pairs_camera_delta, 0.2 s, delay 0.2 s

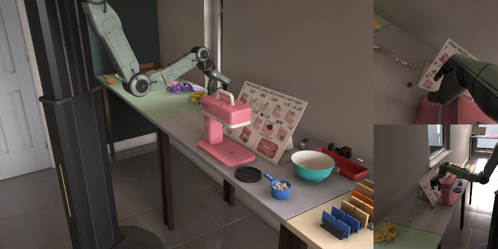R 158 -130 1710, -5 93 37, 94 -8 33, 24, tips 19 25 149, 20 83 150, 8 52 90, -13 49 80. Base. Camera 1549, -3 -92 -39

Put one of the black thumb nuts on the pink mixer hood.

position x=+3 y=+58 z=+52 rotation rx=+0.3 ry=+1.3 rz=-3.1 grip=-5 thumb thumb_x=+0 thumb_y=+3 thumb_z=+0 index index_x=+0 index_y=-1 index_z=+0 middle middle_x=+0 middle_y=+0 middle_z=+1 ring ring_x=+0 ring_y=-1 ring_z=+0 | base forward=+0 left=+0 turn_left=+0.0
